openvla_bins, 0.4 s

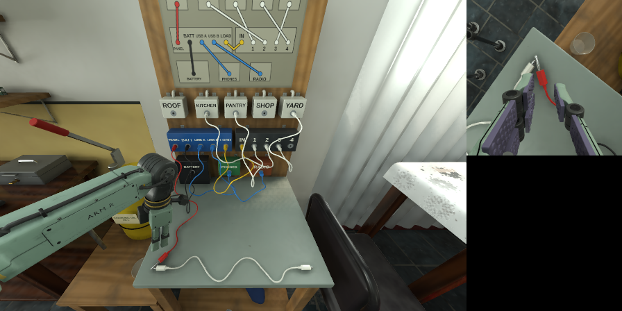R -230 255 477, -19 89 40, -60 -43 67, 25. Base. Head 0 33. Camera 578, 0 -84 -54

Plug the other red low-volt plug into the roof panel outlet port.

130 145 139 128 121 123 52 128 128 128 128 128
